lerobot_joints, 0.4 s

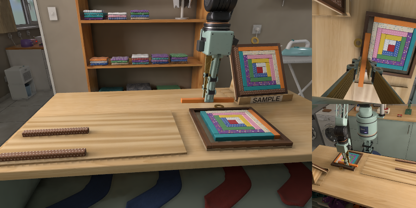R joints -5 48 100 2 32 -86, 830 75 85, 0 2 -100, -100 2 0, 18. Torso joints 222. Base. Camera 105 340 371, 91 -7 -40, -8 -100 0
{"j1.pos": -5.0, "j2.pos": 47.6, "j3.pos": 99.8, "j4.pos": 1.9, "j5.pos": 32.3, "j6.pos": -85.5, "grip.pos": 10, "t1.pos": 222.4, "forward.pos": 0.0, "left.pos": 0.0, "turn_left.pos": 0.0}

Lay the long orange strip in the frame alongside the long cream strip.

{"j1.pos": -0.3, "j2.pos": 48.4, "j3.pos": 100.8, "j4.pos": 0.5, "j5.pos": 30.9, "j6.pos": -88.3, "grip.pos": 6, "t1.pos": 222.3, "forward.pos": 0.0, "left.pos": 0.1, "turn_left.pos": 0.0}
